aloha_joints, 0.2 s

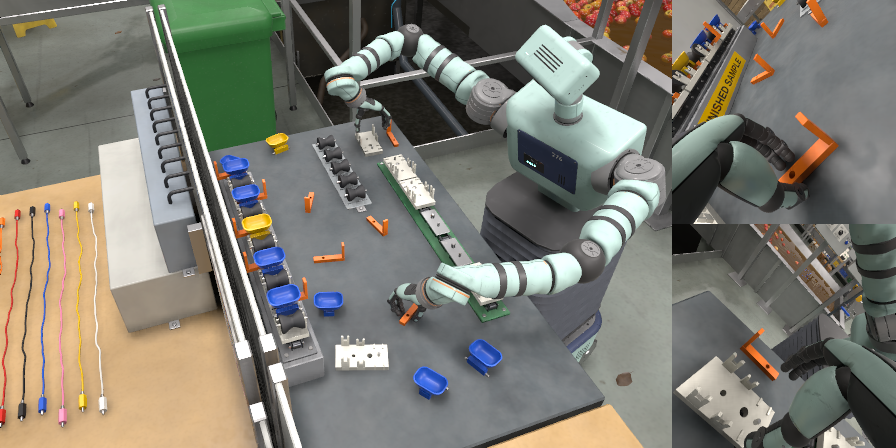R joints 99 110 -83 102 -117 155 -27, 357 -460 926, 0 0 -100, -93 37 0, 69, tips 13 -2 104, 17 80 105, 3 80 105. L joints 98 37 -59 45 131 -84 -26, 704 93 865, 0 0 -100, -27 96 0, 25, tips 12 -21 105, 18 -59 105, 3 -59 105. Torso joints 122. Base. Camera 1312 670 1904, -43 -59 -68, -80 60 -2
[1.706, 0.653, -1.032, 0.783, 2.293, -1.470, -0.462, 0.31, 0.012, -0.021, 0.105, 0.018, -0.059, 0.105, 0.003, -0.059, 0.105, 1.725, 1.923, -1.449, 1.776, -2.047, 2.698, -0.467, 0.86, 0.013, -0.002, 0.104, 0.017, 0.080, 0.105, 0.003, 0.080, 0.105, 0.122, 0.000, 0.000, 0.000]

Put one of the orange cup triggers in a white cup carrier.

[1.704, 0.655, -1.032, 0.789, 2.290, -1.466, -0.462, 0.32, 0.012, -0.020, 0.105, 0.017, -0.059, 0.105, 0.003, -0.059, 0.105, 1.725, 1.923, -1.450, 1.776, -2.047, 2.698, -0.468, 0.86, 0.013, -0.002, 0.104, 0.017, 0.080, 0.105, 0.003, 0.080, 0.105, 0.122, 0.000, 0.000, 0.000]
